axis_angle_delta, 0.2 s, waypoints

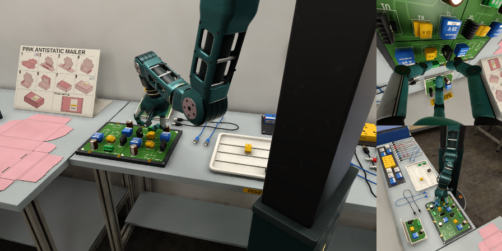R 471 -86 80, 51 -11 -85, 86 12 50, 34, tips 0 -25 152, 22 13 153, -22 13 153. Base. Camera -211 431 534, 60 -64 -49, -73 -68 -1

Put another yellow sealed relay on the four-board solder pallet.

position: 0.0 0.0 0.2; rotation: 0.51 -0.14 -0.85 21.8; gripper: 3.4; index: 0.0 0.1 0.0; middle: 0.0 0.0 0.0
base: 0.0 0.0 0.0
